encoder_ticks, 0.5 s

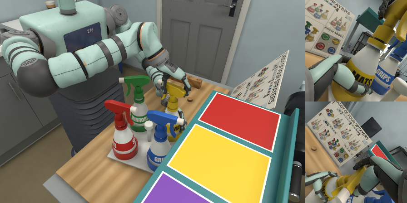R joints 96 42 -66 93 91 -94 91, 572 -27 232, 0 1 -100, 98 18 0, 47, tips 1 10 103, 20 66 105, 11 73 106. L joints 36 19 -35 89 32 -24 92, 571 -38 70, 18 -95 -24, -98 -18 0, 73, tips 18 2 104, 23 -85 106, 7 -81 105. Torso joints 230. Base. Camera 793 -462 607, -44 61 -66, 82 57 -2
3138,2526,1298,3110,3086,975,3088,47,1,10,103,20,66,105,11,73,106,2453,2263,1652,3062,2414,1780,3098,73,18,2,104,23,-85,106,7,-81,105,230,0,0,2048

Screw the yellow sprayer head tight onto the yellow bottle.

3159,2512,1272,3100,3092,934,3176,32,12,12,104,20,66,105,5,66,106,2439,2236,1671,3054,2383,1768,3101,57,15,-37,100,19,-68,109,5,-63,103,230,0,0,2048
